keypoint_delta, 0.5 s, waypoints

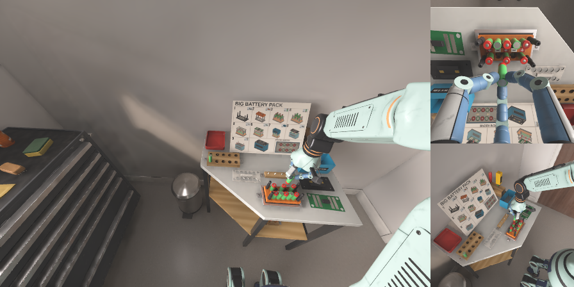R 321 520 320, -1 100 0, -83 -1 56, 13, tips 0 -14 146, 13 7 146, -14 8 146. Base. Camera 682, 0 72 69, 100 0 0

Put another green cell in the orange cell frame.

R509550495491500506513500491t500507497i490495495m509495495 B500500500
